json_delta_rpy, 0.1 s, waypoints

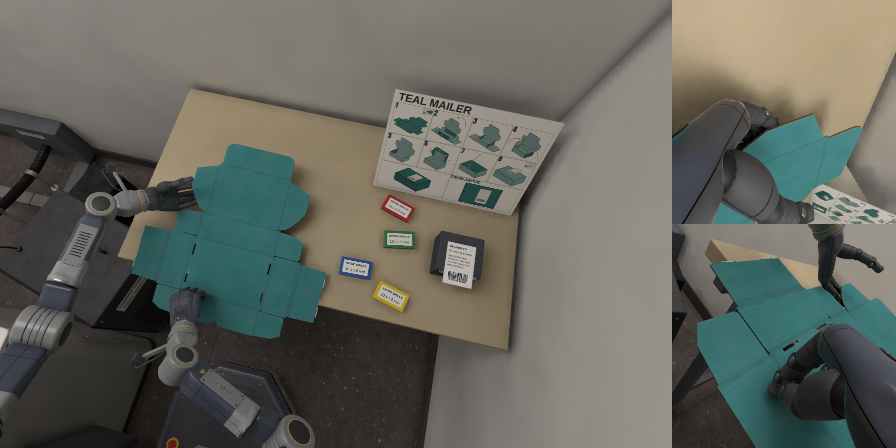R 442 67 849, 22 12 -97, 85 46 25, 0, tips 14 53 120, 21 46 124, 6 54 124, -12 51 122, -28 53 109. L 757 129 943, 49 -86 15, -30 0 95, 73, tips 15 -3 125, 21 -91 126, 4 -91 125, -12 -91 121, -27 -92 108. Base. Camera 421 -349 1883, 31 7 -95, 23 -97 0

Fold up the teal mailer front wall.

{"right": {"position": {"x": 26.0, "y": -3.1, "z": 27.3}, "rotation": {"roll": 2.5, "pitch": -4.5, "yaw": -3.8}, "thumb": {"thumb_x": 7.6, "thumb_y": 31.2, "thumb_z": -22.9}, "index": {"index_x": -2.7, "index_y": -20.0, "index_z": -11.6}, "middle": {"middle_x": -0.5, "middle_y": -11.6, "middle_z": -5.6}, "little": {"little_x": 0.1, "little_y": 0.8, "little_z": 0.0}}, "left": {"position": {"x": -4.3, "y": 1.2, "z": 3.9}, "rotation": {"roll": 0.4, "pitch": -2.9, "yaw": -2.4}, "thumb": {"thumb_x": 0.1, "thumb_y": 0.3, "thumb_z": 0.0}, "index": {"index_x": 0.1, "index_y": -0.1, "index_z": 0.0}, "middle": {"middle_x": 0.0, "middle_y": -0.4, "middle_z": 0.0}, "ring": {"ring_x": -0.1, "ring_y": -1.4, "ring_z": 0.0}, "little": {"little_x": -0.7, "little_y": -1.8, "little_z": -0.4}}, "base": {"forward": -0.1, "left": 0.6, "turn_left": 0.0}}
